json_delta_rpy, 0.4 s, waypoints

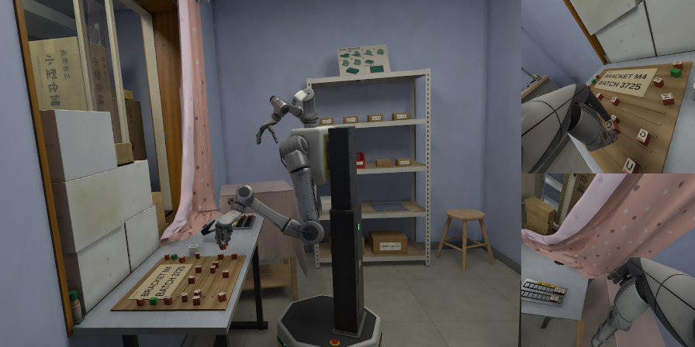R 407 -241 483, 0 0 -100, 100 0 0, 104, tips 9 -10 133, 25 112 135, 7 113 135, -11 113 131. L 309 510 95, 10 7 -99, -25 -96 -9, 7, tips 16 -35 134, 16 -68 135, 8 -48 68, -11 -47 60. Base. Camera -474 1725 598, 43 -89 -14, -90 -42 -7

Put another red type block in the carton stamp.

{"right": {"position": {"x": 0.2, "y": -0.3, "z": 0.0}, "rotation": {"roll": 0.1, "pitch": 0.0, "yaw": 0.0}, "thumb": {"thumb_x": 0.0, "thumb_y": 0.1, "thumb_z": 0.0}}, "left": {"position": {"x": 56.6, "y": -147.1, "z": -0.7}, "rotation": {"roll": 0.6, "pitch": -2.6, "yaw": -14.2}, "grip": 0.00, "thumb": {"thumb_x": 1.4, "thumb_y": -18.5, "thumb_z": -5.9}, "index": {"index_x": 3.0, "index_y": 17.8, "index_z": -6.1}, "middle": {"middle_x": -0.1, "middle_y": 0.5, "middle_z": 0.4}, "ring": {"ring_x": 0.0, "ring_y": 0.6, "ring_z": 0.1}}, "base": {"forward": 0.1, "left": 0.0, "turn_left": 0.0}}
